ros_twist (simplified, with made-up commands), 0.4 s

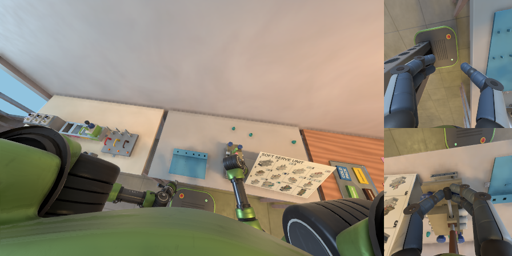R 305 -231 154, 1 0 -100, 3 100 0, 8, tips 0 -14 145, 12 11 146, -12 12 146. L 147 148 78, 0 0 -100, 97 -26 0, 48, tips 0 34 146, 12 -32 147, -12 -32 146. Base. Camera 96 12 1022, 50 8 -86, 16 -99 0

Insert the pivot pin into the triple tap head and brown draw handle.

right_twist: {linear: {x: 0.026, y: 0.000, z: 0.000}, angular: {x: 0.00, y: 0.00, z: 0.00}}
right_gripper: {position: 0.000}
right_thumb: {thumb_x: 0.000, thumb_y: 0.000, thumb_z: 0.000}
right_index: {index_x: 0.000, index_y: 0.000, index_z: 0.000}
right_middle: {middle_x: 0.000, middle_y: 0.000, middle_z: 0.000}
left_twist: {linear: {x: 0.000, y: 0.000, z: 0.000}, angular: {x: 0.00, y: 0.00, z: 0.00}}
left_gripper: {position: 0.049}
left_thumb: {thumb_x: 0.000, thumb_y: 0.000, thumb_z: 0.000}
left_index: {index_x: 0.000, index_y: 0.000, index_z: 0.000}
left_middle: {middle_x: 0.000, middle_y: 0.000, middle_z: 0.000}
cmd_vel: {linear: {x: 0.000, y: 0.000}, angular: {z: 0.000}}
